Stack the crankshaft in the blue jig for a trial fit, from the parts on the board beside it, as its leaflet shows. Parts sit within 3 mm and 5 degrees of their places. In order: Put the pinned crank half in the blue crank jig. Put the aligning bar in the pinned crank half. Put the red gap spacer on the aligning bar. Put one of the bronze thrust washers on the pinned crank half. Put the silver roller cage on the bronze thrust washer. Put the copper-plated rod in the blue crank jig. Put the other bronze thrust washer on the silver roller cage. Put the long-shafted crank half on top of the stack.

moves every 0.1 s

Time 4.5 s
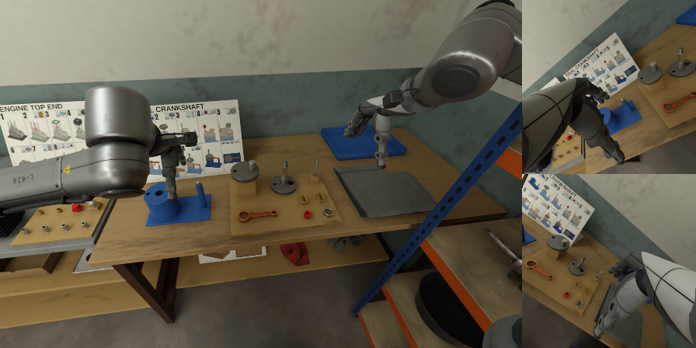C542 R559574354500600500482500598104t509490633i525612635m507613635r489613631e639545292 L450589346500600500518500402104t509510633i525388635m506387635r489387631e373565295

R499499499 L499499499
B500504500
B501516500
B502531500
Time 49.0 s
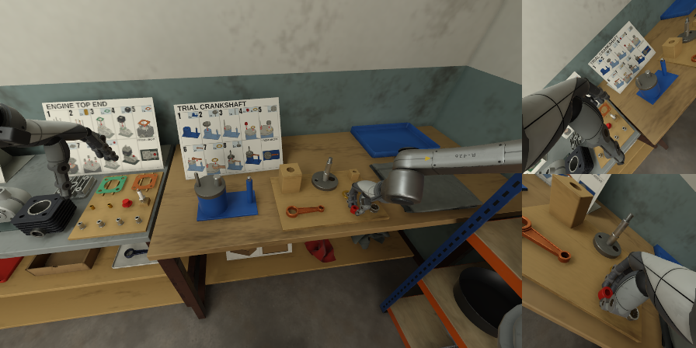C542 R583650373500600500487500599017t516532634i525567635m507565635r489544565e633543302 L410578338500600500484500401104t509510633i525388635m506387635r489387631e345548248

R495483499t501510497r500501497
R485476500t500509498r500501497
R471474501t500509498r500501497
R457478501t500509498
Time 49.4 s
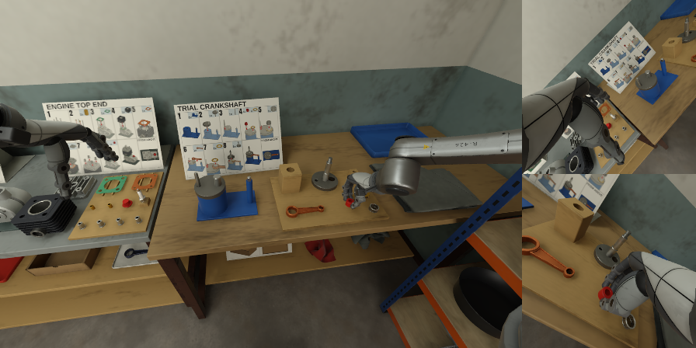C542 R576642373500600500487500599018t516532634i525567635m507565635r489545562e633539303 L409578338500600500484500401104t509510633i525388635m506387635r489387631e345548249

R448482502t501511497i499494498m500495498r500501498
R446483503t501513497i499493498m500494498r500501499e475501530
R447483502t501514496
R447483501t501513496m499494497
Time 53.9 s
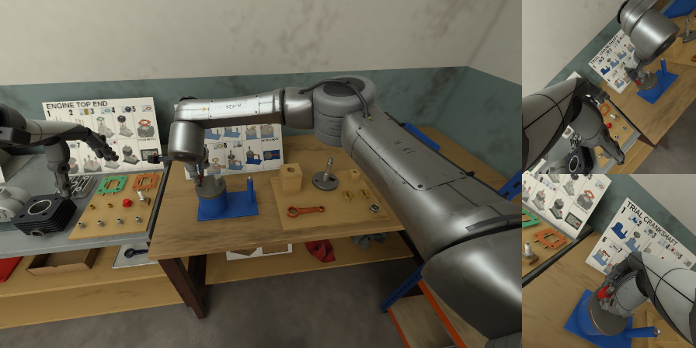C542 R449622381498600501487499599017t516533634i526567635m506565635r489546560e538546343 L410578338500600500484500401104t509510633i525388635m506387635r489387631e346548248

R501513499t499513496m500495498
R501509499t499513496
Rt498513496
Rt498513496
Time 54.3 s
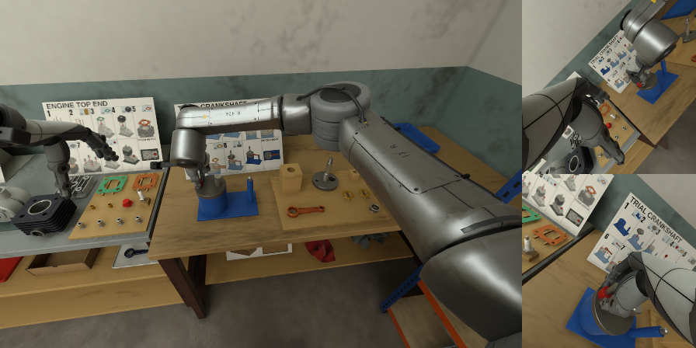C542 R449626381498600501487499599017t516533634i526567635m506565635r489546560e537549343 L410578338500600500484500401104t509510633i525388635m506387635r489387631e346548248

Rt498513496
Rt498513496
R501499499t499510497i499494498m500497498
Rt499503499i500498499m500499499
Rt500499500i500501500m500501500
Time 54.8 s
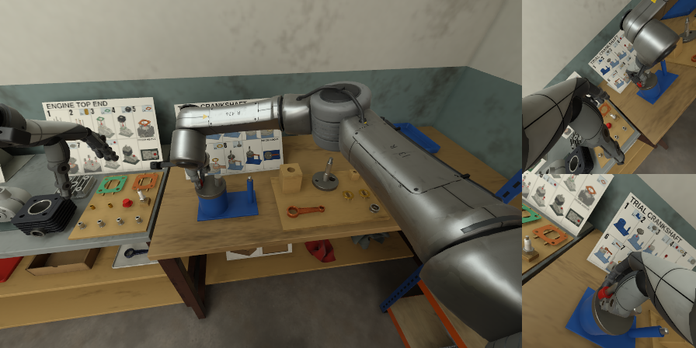C542 R449626381498600501487499599017t516532634i526567635m506565635r489546560e537549343 L410578338500600500484500401104t509510633i525388635m506387635r489387631e346548248

hold
Ri500501500m500501500
Rt500499500i500501500m500501500
Rt500497500i500503500m500503500
Rt499494500i500506500m500508500r500499503
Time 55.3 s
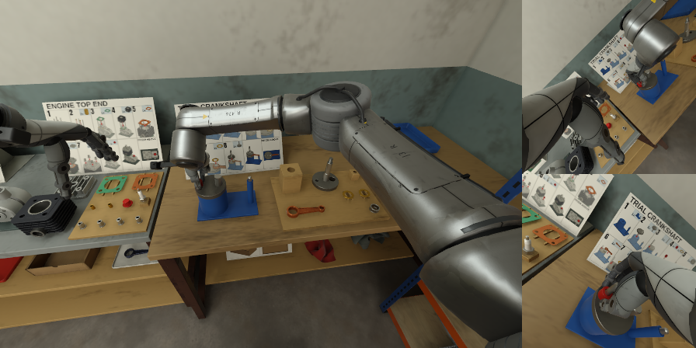C542 R449626381498600501487499599022t515530634i526569635m506567635r489546560e537549343 L410578338500600500484500401104t509510633i525388635m506387635r489387631e346548248

Rt499495500r500499506
Rt500498500r500499506
R502498499r500499506
R502492499t500501500r500499505
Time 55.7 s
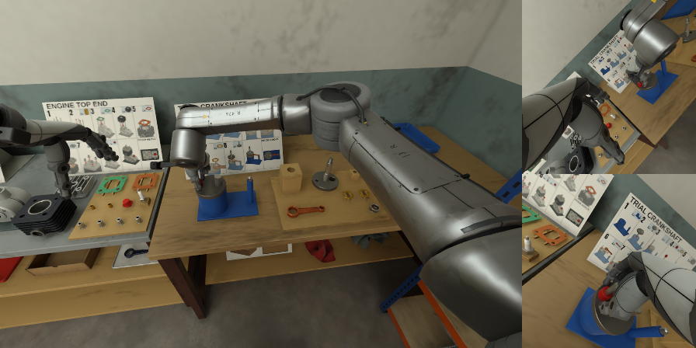C542 R449626381498600501487499599032t515526634i526575635m506575635r489545567e537549343 L410578338500600500484500401104t509510633i525388635m506387635r489387631e346548248

R501483499r500498504
R501471499499500499500
R501464499
R501467499499500499500r500500501
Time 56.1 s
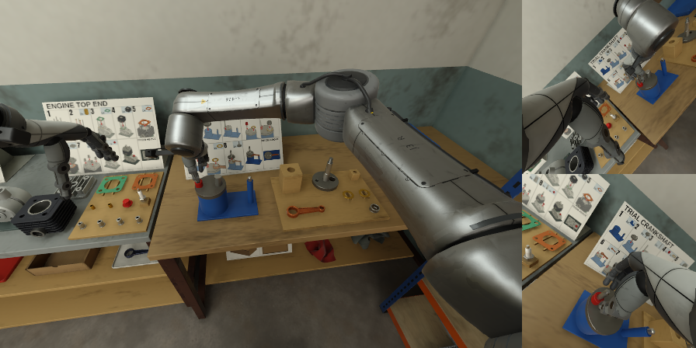C542 R449615381498600500487499599032t515526634i526575635m506575635r489543571e538542342 L410578338500600500484500401104t509510633i525388635m506387635r489387631e346548248

R501476499
R501487500500500499500
hold
hold
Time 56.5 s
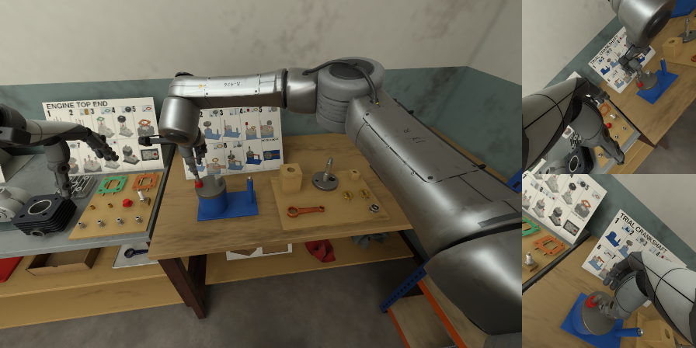C542 R449609381500600500487500599032t515526634i526575635m506575635r489543572e538539342 L410578338500600500484500401104t509510633i525388635m506387635r489387631e346548248

hold
hold
Rt499496501i499506501m500496498
Rt498485502i497518503m499482485
Rt496473501i495527501m499475467
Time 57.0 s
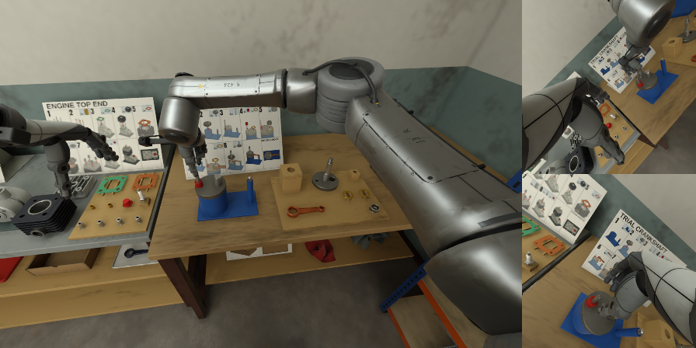C542 R449609381500600500487500599040t513518636i524587638m506563626r489543572e538539342 L410578338500600500484500401104t509510633i525388635m506387635r489387631e346548248

Rt496472499i495530498m500478456
Rt497477497i494520496m501491465
Ri495510497m501499480
Rm501500491
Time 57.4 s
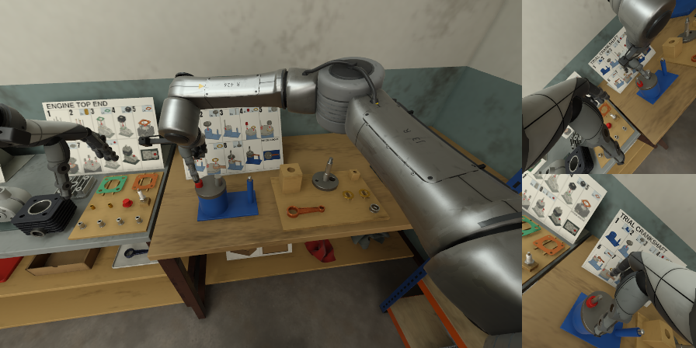C542 R449609381500600500487500599071t509491633i517608636m506548584r489543572e538539342 L410578338500600500484500401104t509510633i525388635m506387635r489387631e346548248

Rm500499495
R503499499t501504501i500501500
R511501500500502500500t501507501i500498500
R521504501500504500500t502510501i500495500
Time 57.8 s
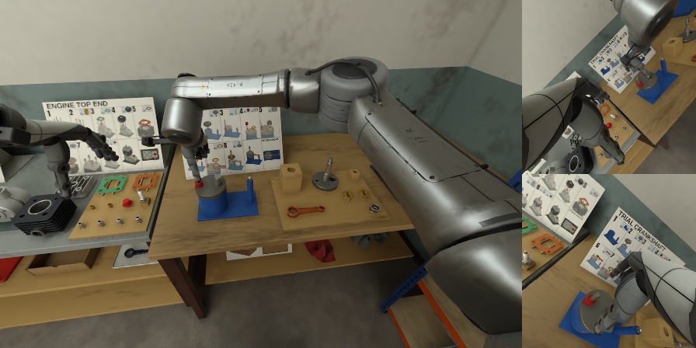C542 R452610381500600500489500599064t510496634i517606636m506547580r489543572e539539342 L410578338500600500484500401104t509510633i525388635m506387635r489387631e347548248

R535507502500506500500t502511500i500491500
R547509503500508500500t502510500i500490500
R554510504500510500500t502509497i500490497
R555511504500511500500t502509494i499490494
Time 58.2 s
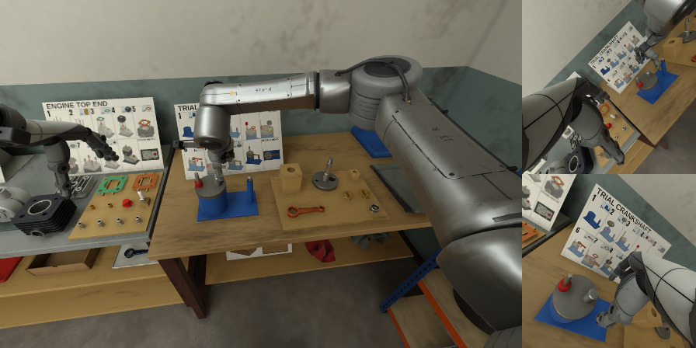C542 R472614383499600501502499600045t512509633i517593634m506547580r489543572e553539343 L410578338500600500484500401104t509510633i525388635m506387635r489387631e346548248

R555512503499510500500t503510491i500491491
R555511504499510499500i500493492
R556512504499511499500t501504495
R556512504500511499500t501502497i500497497
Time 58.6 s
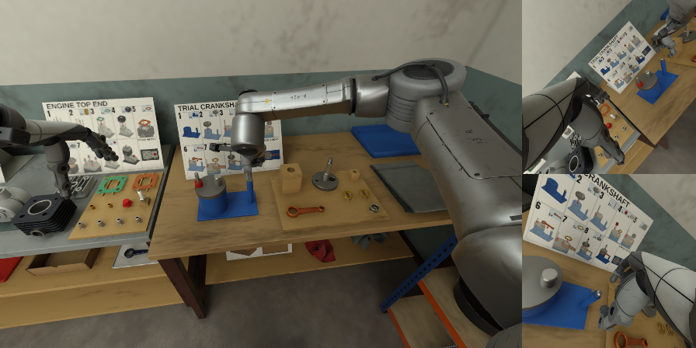C542 R492619384499600500515500599032t514517625i517584626m506547580r489543572e570539342 L410578338500600500484500401104t509510633i525388635m506387635r489387631e346548248

R555511504500510500500i500498498
R555511504500510500500t499500503i500498500r500500499
R555512504500510499500t500499502i500500499r500500499
R556512504499510499500t500501499i500501500r500501500
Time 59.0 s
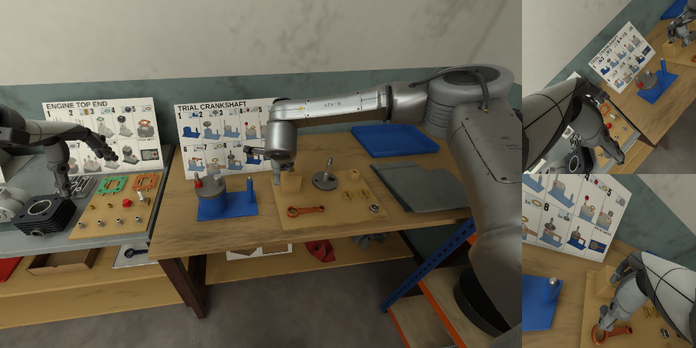C542 R518625386499600500532500595031t514517625i517582624m506547580r489543571e586540338 L410578338500600500484500401104t509510633i525388635m506387635r489387631e346547248

R555511504499510500500t500504499i500497499m500500499r500500499
R555512504500510500500t500501498i500500499m501500500r500500501
R555512504500510499500t500501500i500498499
R555512504500510499500t500499498i500502500m500500501r500500501
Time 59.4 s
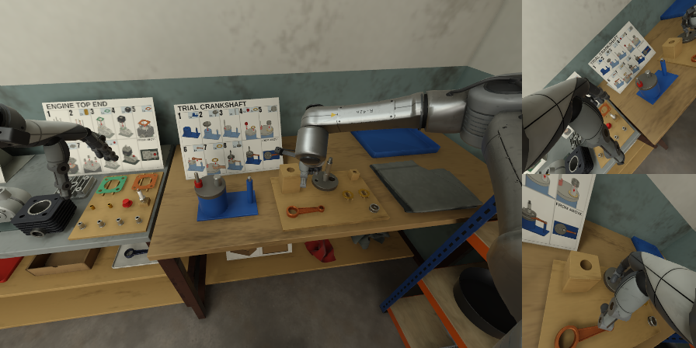C542 R542630388500600500545500589028t514519623i517581623m507547580r489543572e600542332 L410578338500600500484500401104t509510633i525388635m506387635r489387631e346548248

R555511504500511500500
R555512504500511500500t500500499
R554513503500510499500
R554514503500510499500
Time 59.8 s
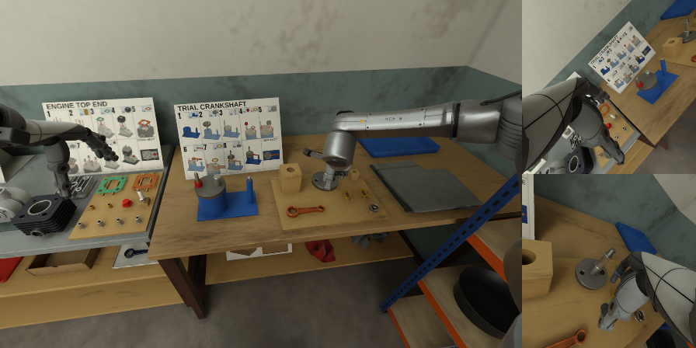C542 R565636390500600499559500581029t515519622i517582623m507547581r489543572e612543325 L410578338500600500484500401104t509510633i525388635m506387635r489387631e346548248

R553514504500510500500
R548514504501509500500
R533515502501506500500
R517516500500503500500
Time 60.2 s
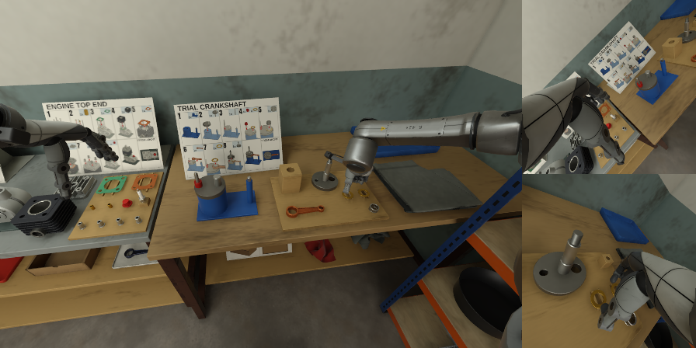C542 R582643391499600500567501574029t515519622i517582623m507547581r489543572e618546320 L409578338500600500484500401104t509510633i525388635m506387635r489387631e345548248

R506510500
hold
R499499499501500499500
hold
